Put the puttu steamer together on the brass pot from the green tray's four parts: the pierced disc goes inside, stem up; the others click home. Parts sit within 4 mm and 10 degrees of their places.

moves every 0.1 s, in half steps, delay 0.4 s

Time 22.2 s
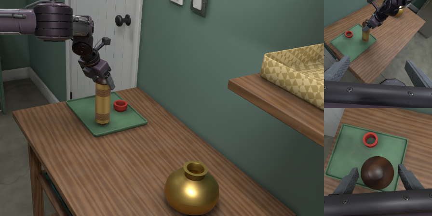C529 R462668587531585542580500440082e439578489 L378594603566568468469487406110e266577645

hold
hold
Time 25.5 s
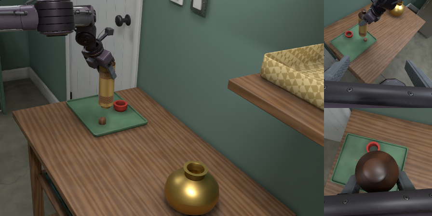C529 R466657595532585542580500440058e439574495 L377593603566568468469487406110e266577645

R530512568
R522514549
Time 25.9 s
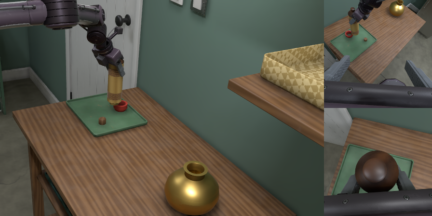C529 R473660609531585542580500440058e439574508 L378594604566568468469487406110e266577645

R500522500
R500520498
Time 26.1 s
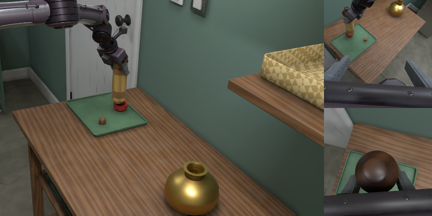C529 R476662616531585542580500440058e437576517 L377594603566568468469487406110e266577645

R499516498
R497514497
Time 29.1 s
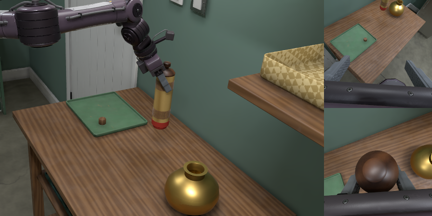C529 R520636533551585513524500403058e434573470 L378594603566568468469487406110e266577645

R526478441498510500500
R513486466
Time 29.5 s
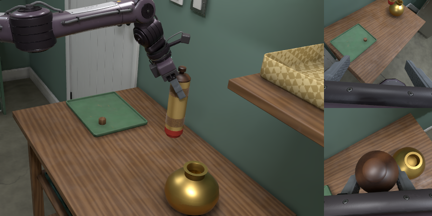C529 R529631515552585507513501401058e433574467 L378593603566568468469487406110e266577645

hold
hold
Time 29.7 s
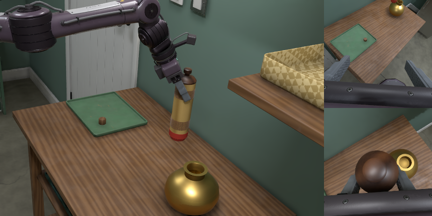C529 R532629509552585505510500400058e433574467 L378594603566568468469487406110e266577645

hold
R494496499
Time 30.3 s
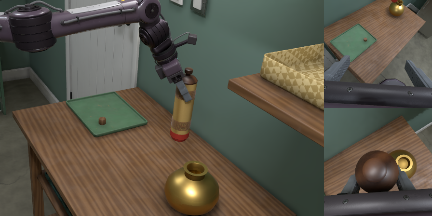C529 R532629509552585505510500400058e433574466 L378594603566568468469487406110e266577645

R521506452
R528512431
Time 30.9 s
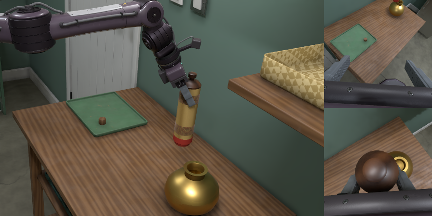C529 R536631500552585505510500400058e433575466 L378594603566568468469487406110e266577645

R510516470
R501518488
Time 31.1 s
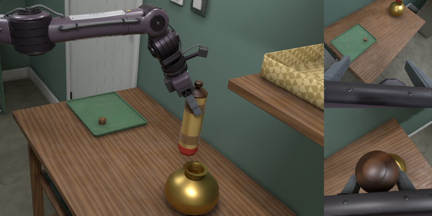C529 R541633491552585505510500400058e433576466 L378593603566568468469487406110e266577645

R497520497
R496516501
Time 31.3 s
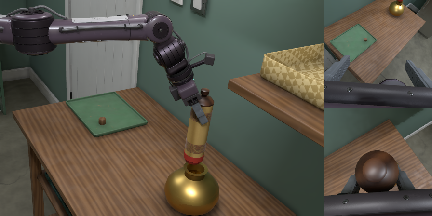C529 R544635485552585506510500400058e434576468 L378594603566568468469487406110e266577645

R494512500
R494512500
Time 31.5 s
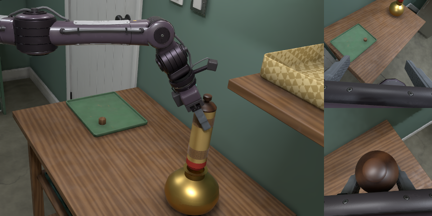C529 R544638483552585505510500400058e434577468 L378594603566568468469487406110e266577645

R496510499
R496510499
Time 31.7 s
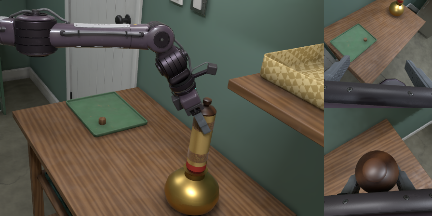C529 R545640483553585505510500400058e434578468 L378594603566568468469487406110e266577645

hold
hold
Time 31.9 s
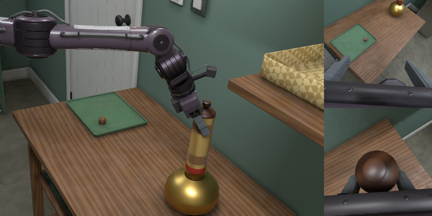C529 R544641483553585505510500400058e434578468 L378594603566568468469487406110e266577645

hold
R494504499
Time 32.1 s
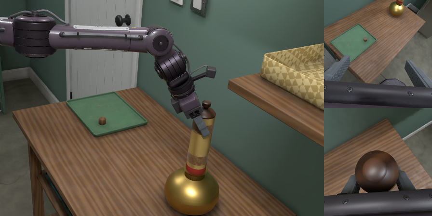C529 R544641483553585505509500400058e434578468 L377593603566568468468487406110e266577645

R496502499500500502522
R496500501
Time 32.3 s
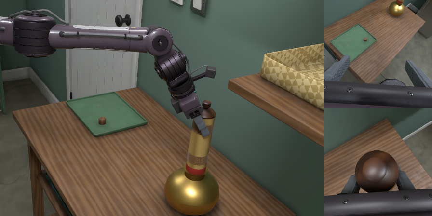C529 R545641483553585505509500400058e434578468 L377594603566568468468487406110e266577645

R494500500
hold
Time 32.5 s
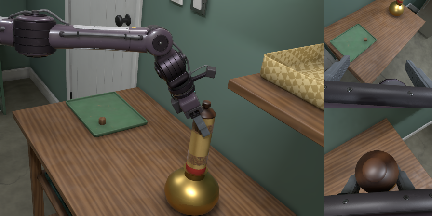C529 R544641483553585505509500400058e434578468 L377594603566568468469487406110e266577645

hold
R494496499
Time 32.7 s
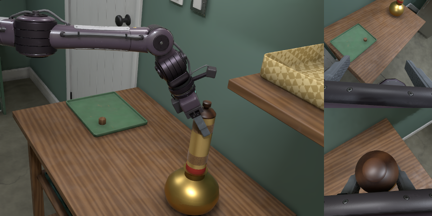C529 R545641484553585505509500400058e434578468 L378594603566568468469487406110e266577645

R494492499
R488472499
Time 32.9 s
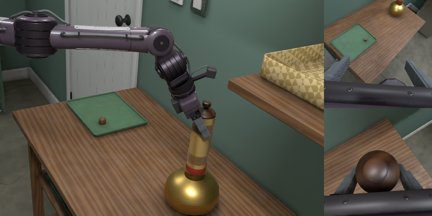C529 R545642484553585505510500400080e434578468 L378594603566568468469487406110e266577645

R482446497
R476426496
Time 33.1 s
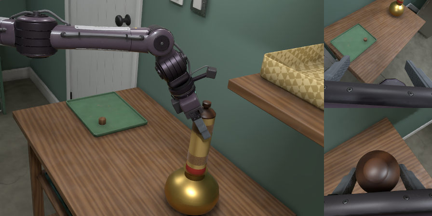C529 R544642484552585505510500400080e434578468 L378594603566568468469487406110e266577645

R472414497
R472408497
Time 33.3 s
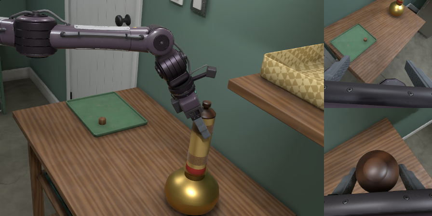C529 R544641484552585505509500400080e434578468 L378594603566568468469487406110e266577645

R471408499
R473410499
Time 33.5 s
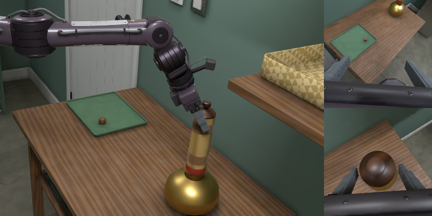C529 R542632483553585505510500400080e432576465 L378594603566568468468487406110e266577645

R474414497
R478430498
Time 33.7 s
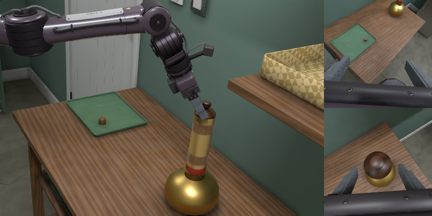C529 R539622483553585505510500400080e431574463 L377593603566568468468487406110e266577645

R484448500
R488474499
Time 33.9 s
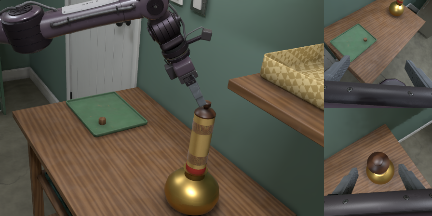C529 R536612483553585505510500400080e431572463 L378594603566568468469487406110e266577645

R494490499
hold
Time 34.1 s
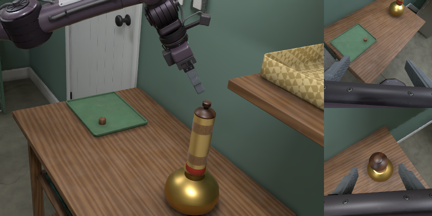C529 R535605483553585505510500400080e430570463 L378594603566568468469487406110e266577645

hold
R496498501
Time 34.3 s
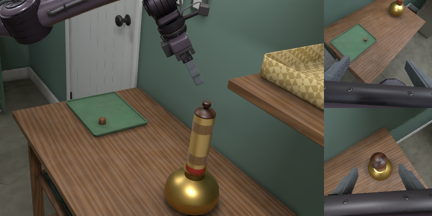C529 R533601483553585505510500400080e430568464 L377594603566568468469487406110e266577645

hold
hold
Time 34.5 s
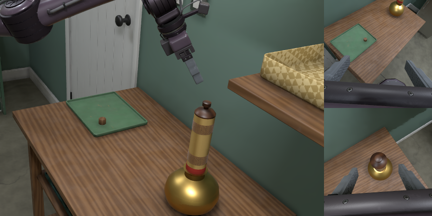C529 R533601482552585505510500400080e430568465 L378594603566568468469487406110e266577645

hold
hold
hold
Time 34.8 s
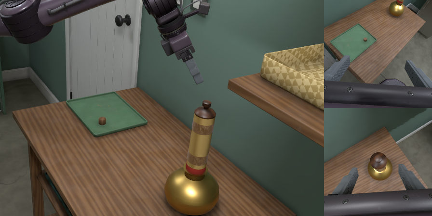C529 R533601482552585505509500400080e430567465 L378594603566568468469487406110e266577645

hold
hold
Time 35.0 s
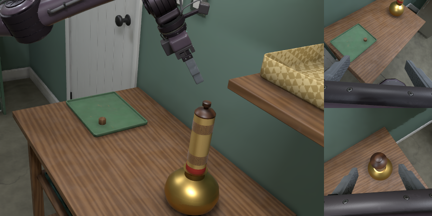C529 R533601482552585505509500400080e430567465 L378594603566568468469487406110e266577645

hold
hold
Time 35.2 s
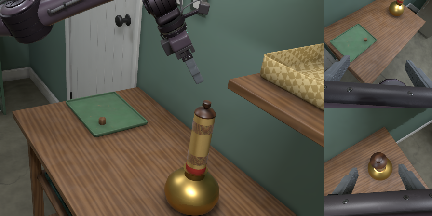C529 R533601482552585505509500400080e430567465 L378594603566568468469487406110e266577645

hold
hold
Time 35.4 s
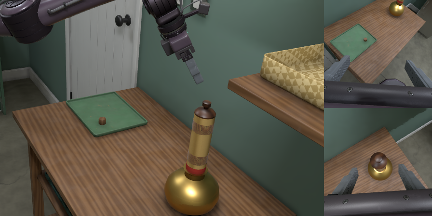C529 R533601482552585505509500400080e430567465 L378594603566568468469487406110e266577645

hold
hold
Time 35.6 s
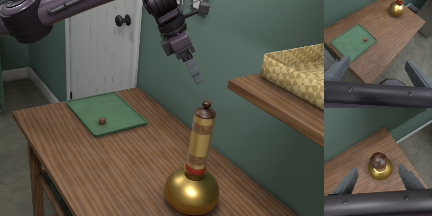C529 R533601482552585505509500400080e430567465 L378594603566568468469487406110e266577645

done
